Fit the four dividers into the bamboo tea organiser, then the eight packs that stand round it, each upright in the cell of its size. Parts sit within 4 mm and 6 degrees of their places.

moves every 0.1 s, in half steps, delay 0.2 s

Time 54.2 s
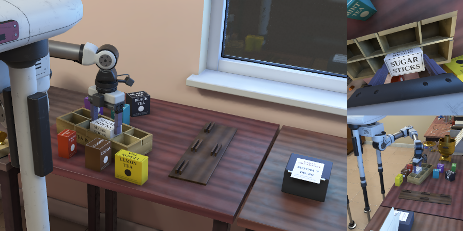C524 R457669601498600499580501440087e370600594

hold
hold
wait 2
R500486500502500498500
R500460500503500495500
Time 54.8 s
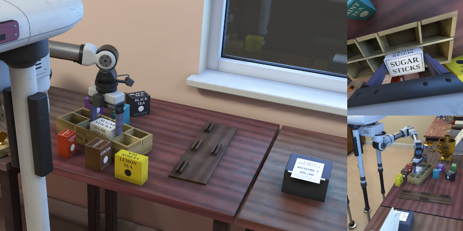C524 R457670601498600499580501440096e370601594

R507438493501500496469e495480493
R521428477500498498500
R544444455500494500500
R564472431500492502500
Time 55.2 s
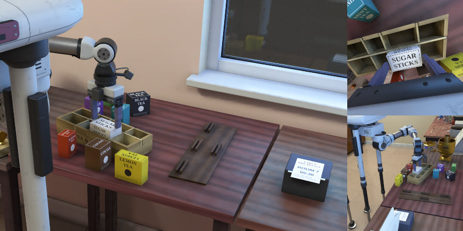C524 R458662601500600500580500440083e368598592

R578492417500490500500
R581500412500490500500
R581502410498490500500
R581502410498490500500e614484531
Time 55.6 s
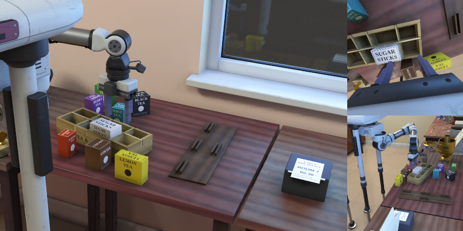C524 R470655588500600500583500445065e381591598

R575508420500490500500
R564518431500492500500
R549526448498494498500
R531530467498496498500
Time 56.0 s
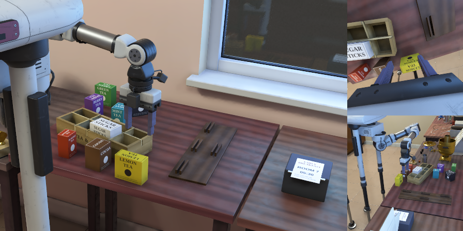C524 R487655570500600501587501451065e405586604

R516524483
R505512493500498500500
hold
hold
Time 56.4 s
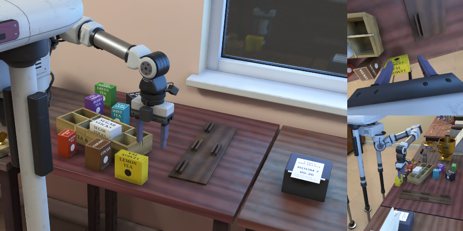C524 R495661562500600500589500454065e417587605

hold
B499504500
B497511500
B495519500
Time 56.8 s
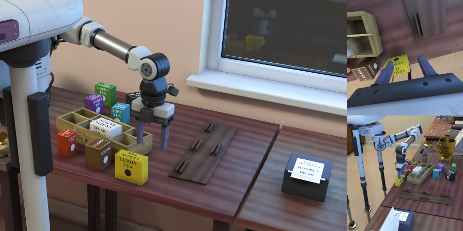C524 R495661562500600500589500455065e418587605

B493527500
B492532500
B491536500
B490539500
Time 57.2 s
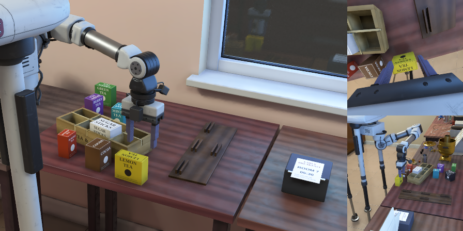C524 R486661564500600500589500455065e411587607

B490540500
B491539500
B491536500
B492531500
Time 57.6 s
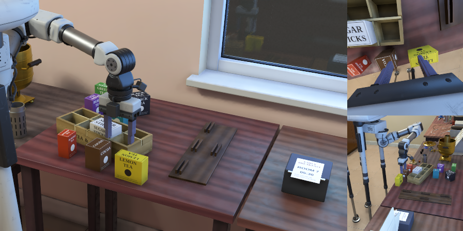C524 R470661569500600500589500455065e394587612

B493525500
B495518500
B498511500
hold
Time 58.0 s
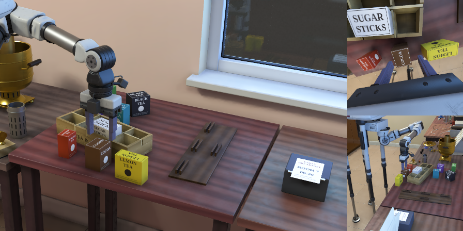C524 R457661573500600500589500455065e381587616

hold
hold
hold
hold
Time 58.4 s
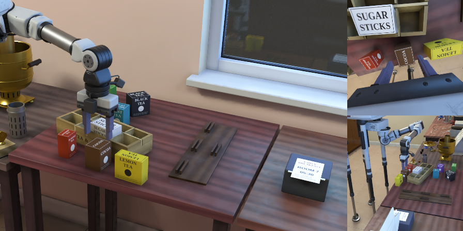C524 R456661573500600500589500455065e378587617

hold
R500520500
R498538500
R498544500
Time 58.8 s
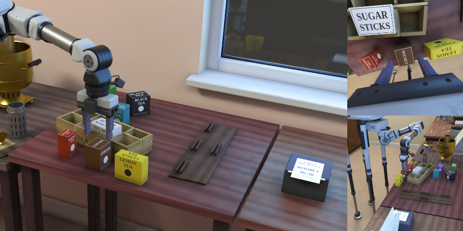C524 R456661573500600500589500455065e378587617

R500540502
R500528500
R500518500
hold
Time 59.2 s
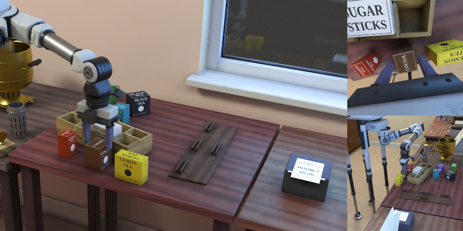C524 R456670574500600500589500454065e380591618

R500502500
hold
R500500500500500500486
hold
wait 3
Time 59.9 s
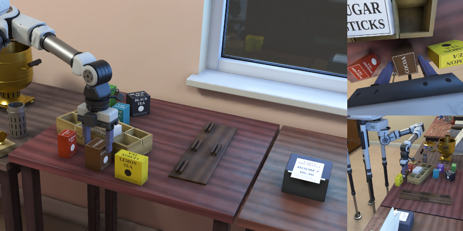C524 R456672573500600500589500455065e380592618

hold
hold
hold
R500500500500500500506
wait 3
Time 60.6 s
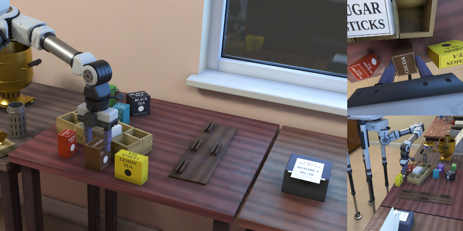C524 R456672573500600500589500455053e380592618

hold
hold
hold
hold
R500500500500500500492
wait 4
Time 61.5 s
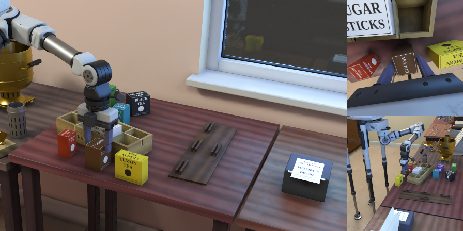C524 R456672573500600500589500455054e380592618

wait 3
R500484500500510500500
R500464500500524500500
R502448502502546500500
R503442504500564500500
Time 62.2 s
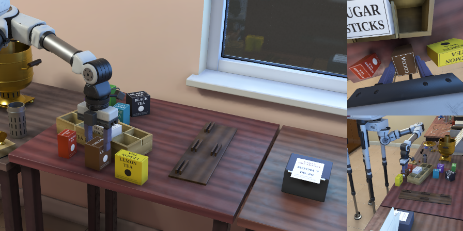C524 R456670573500600500587500450053e380591618

R507440505500572500500
R509440509500574498500
R516442514500574498500
R523448521500574500500
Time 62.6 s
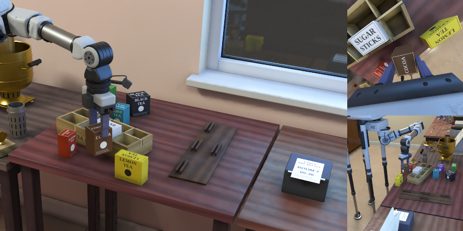C524 R457658574500600500556500417053e378589617

R533460527500574500500
R539472532500574500500
R544486536502574500500
R546496537502574500500
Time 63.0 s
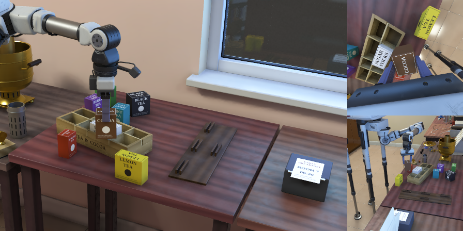C524 R461648578500600500511500401053e380590618

R542504536500566500500
R535506531500556500500
R525508520500542498500
R516510512500528498500
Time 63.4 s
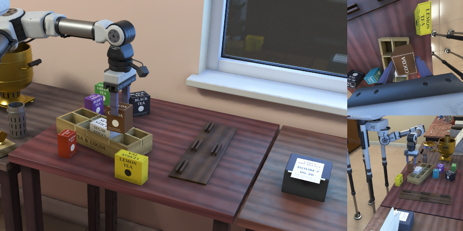C524 R471647587500600500456500410053e387594619

R507506507502514500500
R502502502
hold
hold
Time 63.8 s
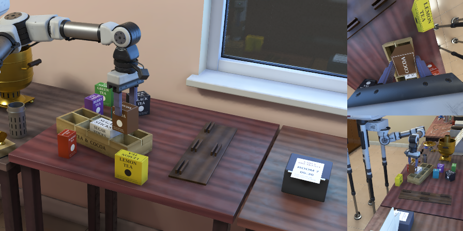C524 R474648589500600500441500420053e389597619

R500512500
R502524500500500502500
R502532500
R502532500
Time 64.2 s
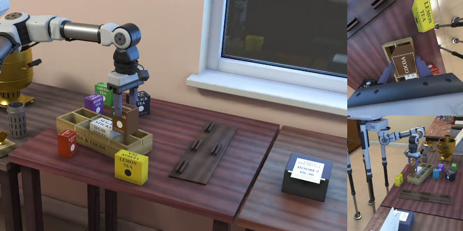C524 R474649589500600501441500420053e389597619

R500534500
R500536500
R500540502e499526504
R500544500e501530504
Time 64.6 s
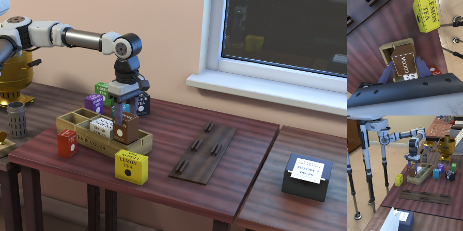C524 R475657589499600501441500420053e390600619

R500542500
R500538500
R498526500
R500518500
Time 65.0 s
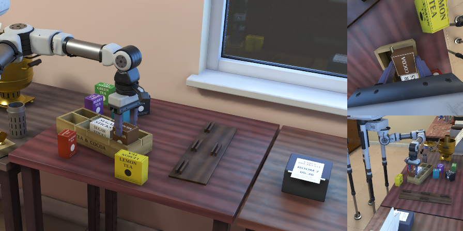C524 R475665589499600501440500420053e390606620

hold
R500502500
hold
hold
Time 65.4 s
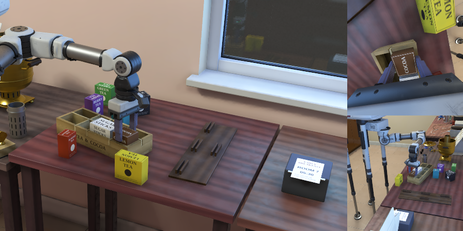C524 R474670589499600501440500420053e391608620

R500500500500498502508
hold
R500500500500500500500
hold
hold
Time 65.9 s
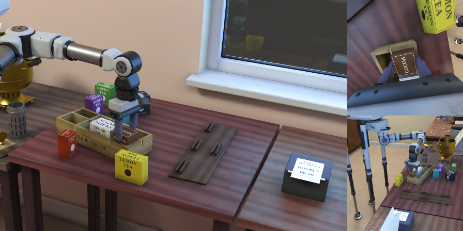C524 R474669589498600501441500419053e391608620

hold
R500484500
R500454500500500498500
R496444527500496498504
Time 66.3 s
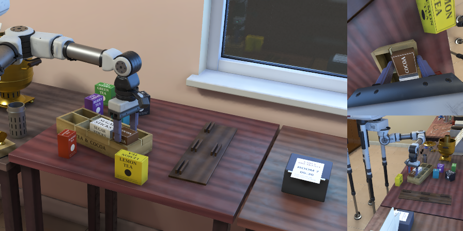C524 R474669589499600501441500419061e391608620

R487460575500488498500
R481480614500482500500
R479492627498482500500
R479496627500482500500
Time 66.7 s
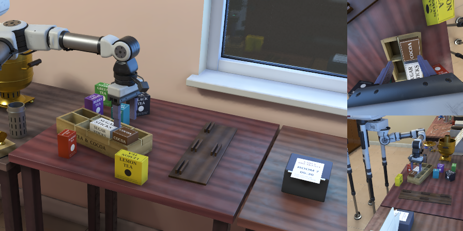C524 R473660600500600501446500416065e386604620

R479500627500482500500
R478500621500482500500
R481502610502484500500
R486506589502486500500
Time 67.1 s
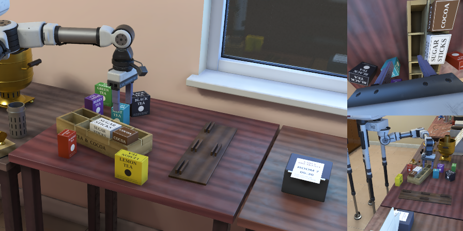C524 R468659626500600499457499410065e379604621

R492512564502490500500
R496512537502494500500
R498506514
R498502502
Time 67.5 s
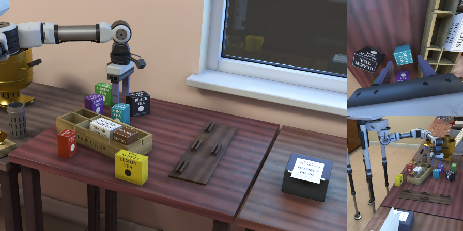C524 R465661643500600500466500406065e378605621

hold
hold
R500520498
R500538498498500500500
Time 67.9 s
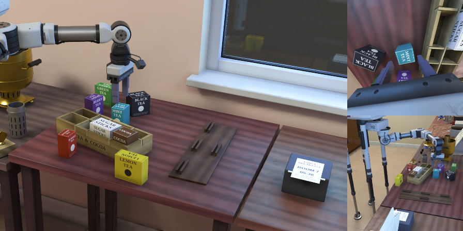C524 R465661644500600500466500406065e378606621

R500546498
R502538500
R500528500
R500518500
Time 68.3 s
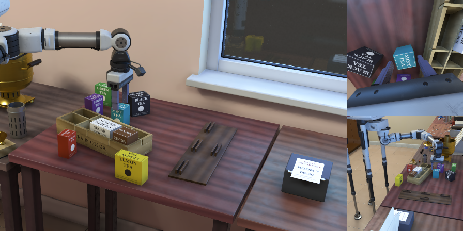C524 R465669644500600499466499406065e378609621

R500508500
R500502500
R500500500500500500486
hold
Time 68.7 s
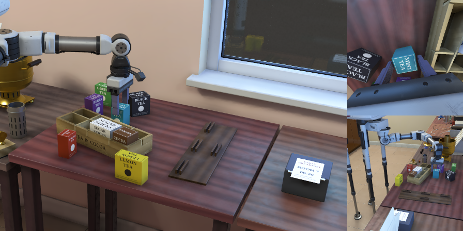C524 R465672644500600499466499406065e378611621

hold
hold
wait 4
R500474500502502500500
R498446498502506500500
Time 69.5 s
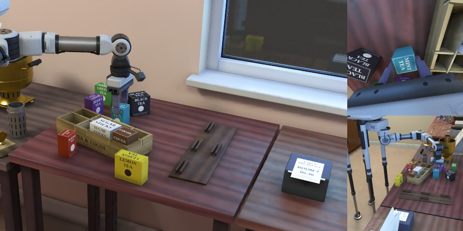C524 R465672644500600499466499406053e378611621

R492416489502512500500
R482402474500516500500e481458495
R467406455500518500500
R453426434500518500500
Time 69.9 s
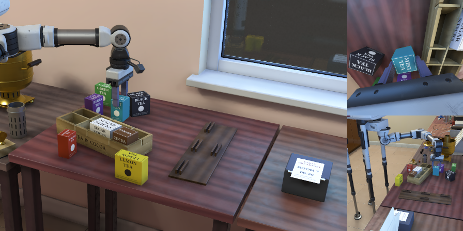C524 R464662643500600501462501408053e377606621

R441456418500518500500
R436482411498516500500
R438496416498516500500
R448502427498514500500
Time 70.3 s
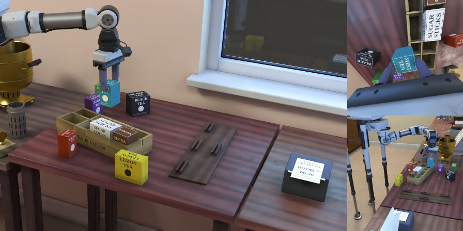C524 R455646630501600501450501413053e366598619

R461510447498510502500
R476514465498506502500
R489512483
R497506494
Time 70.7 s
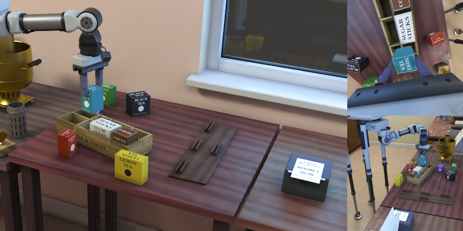C524 R444646615500600501442501419053e354598616

hold
hold
R498512498
R496524499
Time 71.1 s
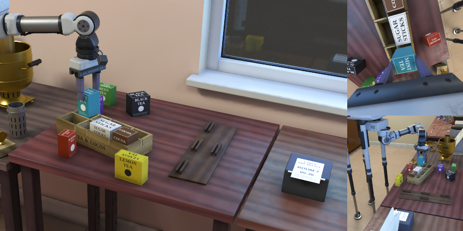C524 R443648613500600500441500419053e353599616

R498536498
R500542500
R500542502
R498538502
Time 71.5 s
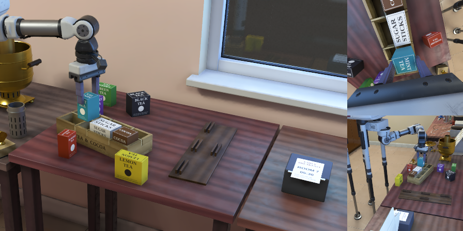C524 R442651613500600500441500419053e353601616

R500540500
R500544500
R500542500
R500538500
